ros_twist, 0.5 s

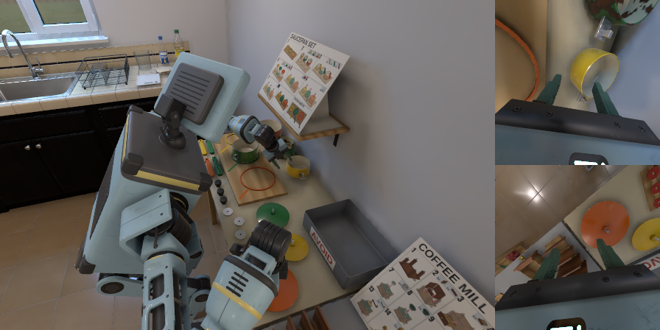R 299 -427 927, 0 0 -100, 41 91 -1, 70. L 626 163 841, 52 0 -85, 85 -2 52, 60. Base. Camera 152 -728 1602, 24 75 -62, 95 -31 -1

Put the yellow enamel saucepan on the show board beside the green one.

right_twist: {linear: {x: 0.000, y: 0.000, z: 0.000}, angular: {x: 0.00, y: 0.00, z: 0.00}}
right_gripper: {position: 0.070}
left_twist: {linear: {x: 0.019, y: -0.009, z: -0.021}, angular: {x: 0.00, y: -0.02, z: 0.02}}
left_gripper: {position: 0.060}
cmd_vel: {linear: {x: 0.000, y: 0.000}, angular: {z: 0.000}}
